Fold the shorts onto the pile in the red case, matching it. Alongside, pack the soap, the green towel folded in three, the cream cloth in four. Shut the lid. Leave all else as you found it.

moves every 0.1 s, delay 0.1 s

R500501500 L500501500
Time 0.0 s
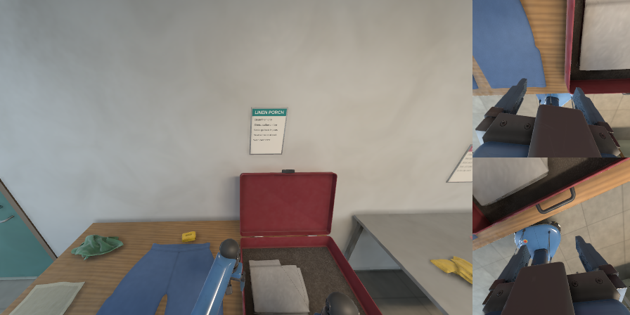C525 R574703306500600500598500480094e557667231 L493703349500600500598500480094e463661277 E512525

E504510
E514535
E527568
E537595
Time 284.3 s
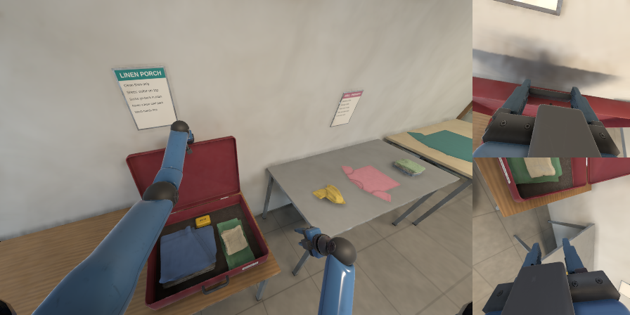C538 R570679334481580557475440576045e551661232 L423624441475571566594499535080e442600325 E500538

L501499497500500501500
L502498493
L503497489
L504496485500500501500
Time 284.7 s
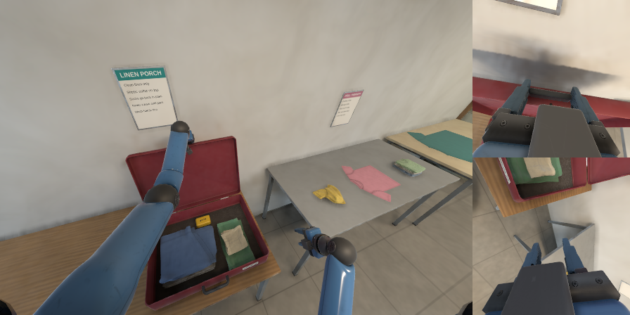C538 R570679334481580557475440576045e551661231 L424624439475570567594500535080e443604322 E500538

R500500498 L506495480
L508494476
L509494472
L510494469
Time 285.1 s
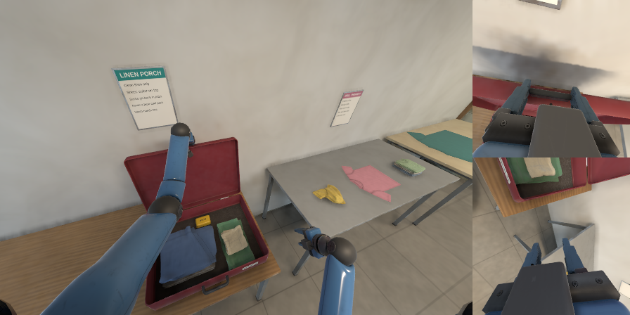C538 R570679334481580557475440576045e551661232 L428621430475570567594500535080e444615318 E500538

L511494465500500500500
L513495462
L513496461500501500500
L513498461500500500500
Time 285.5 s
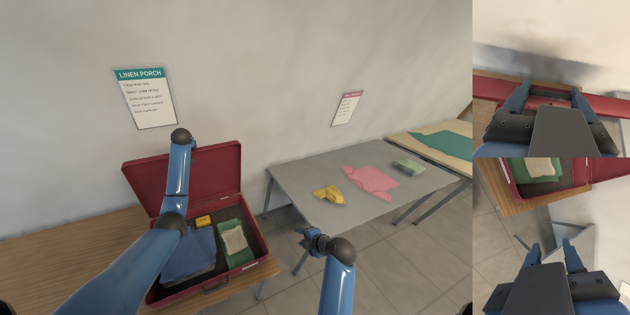C538 R570679334481580557475440576045e551661231 L433619414474569568594500535080e448627310 E500538

L512499463500500501500
L511500467501500501500
L509500471
L508501475
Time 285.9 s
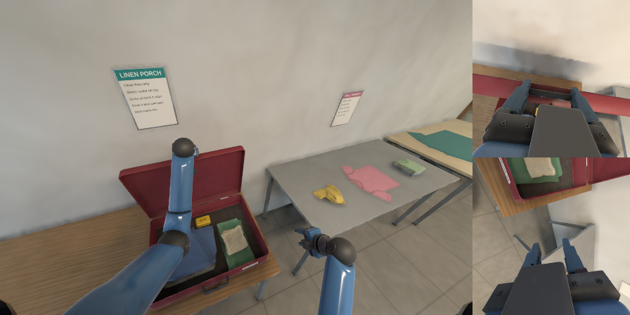C538 R570679334481580557475440576045e551661231 L439620400474567569593500536080e451636301 E500538

L506500480500501501500
L504500483
L503500486500500500500
L502499489
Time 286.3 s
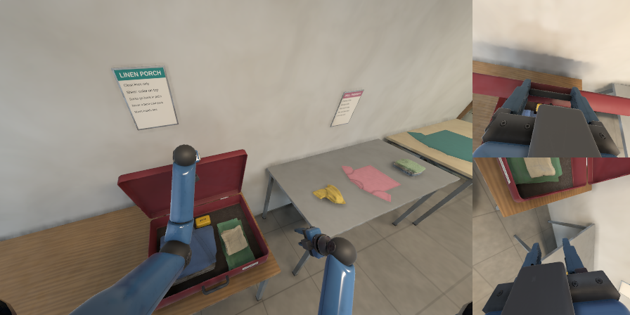C538 R570679334481580557475440576045e551661231 L441621394473566570593500535080e452640297 E500538

L501499493
hold
hold
hold
L500498494
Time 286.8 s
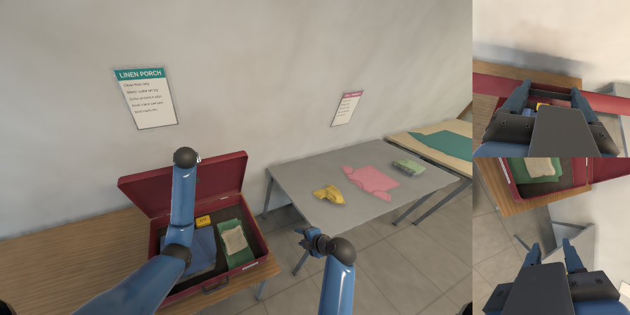C538 R570679334481580557475440576045e551661231 L442621392473566570593500535080e452640296 E500538

L502498490500501500500
L503498487
L504499484
L506500480500501501500
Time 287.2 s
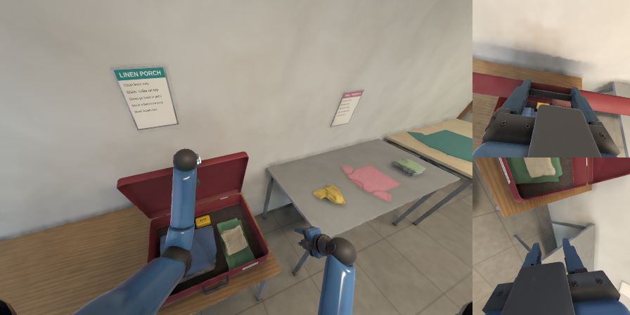C538 R570679333481580557475440576045e551661231 L443622389473566570594500535080e453643293 E500538

L507502476501501501500
L508504472501501501500
L510506468501501501500
L511509464
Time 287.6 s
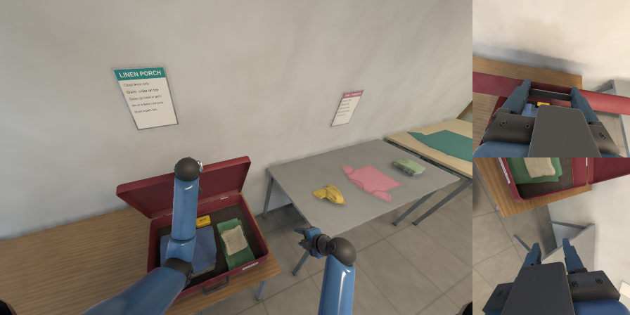C538 R570679333481580557475440576045e551661231 L446624379473564572593500535080e454648284 E500538

L512511461
L513515458500501501500
L514517457501501501500
L514520457
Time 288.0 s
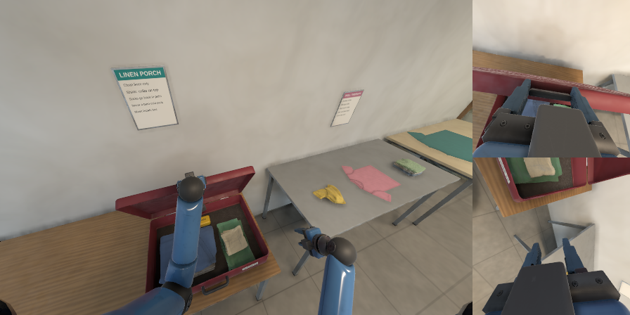C538 R570679333481580557475440576045e551661231 L452631363472563573594500535080e455656267 E500538

L513522458
L512523461
L512523464
L510522468498500500500
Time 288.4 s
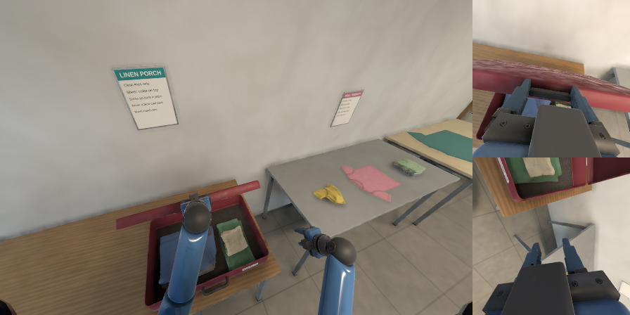C538 R570679334481580557475440576045e551661231 L458641348472562573594500535080e451660249 E500538

L509521472497500499500
L508519476
L506516480498500500500
L505513484498500500500
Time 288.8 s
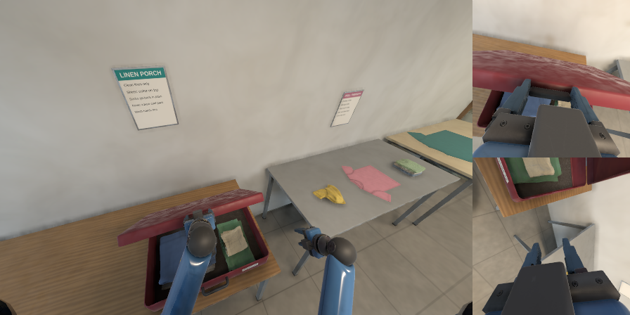C538 R570679334481580557475440576045e551661231 L462650338473564572594500535080e447661238 E500538

L504511486
L503509489498500500500
L503507491
L502504493
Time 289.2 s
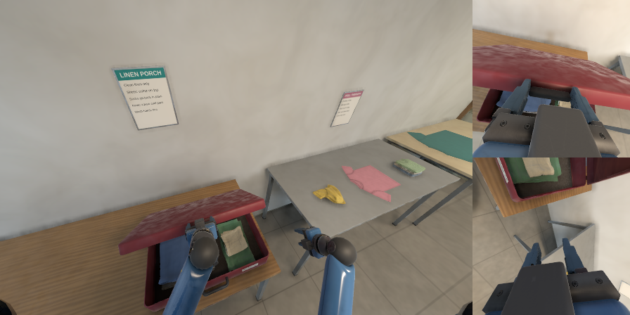C538 R570679334481580557475440576045e551661231 L463654333473565571594500535080e444661234 E500538

hold
hold
L503504495498500500500
L505508492497500500500
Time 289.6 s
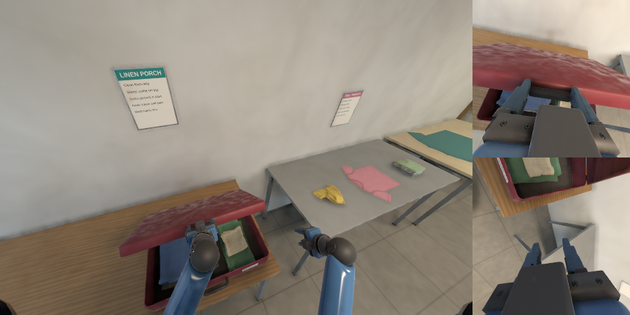C538 R570679334481580557475440576045e551661231 L464655333473565571594500535080e444661233 E500538

L505509491
L505509491498500500500
L506512489497500499500
L507515487
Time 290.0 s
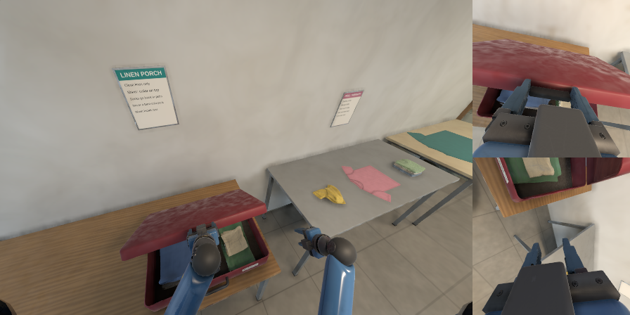C538 R570679334482580557475440576045e552661232 L465659329474567569594500535080e442661231 E500538

L507519485497500499500
L508522483496500499500
L509526481495500499500
L509530479495500499500
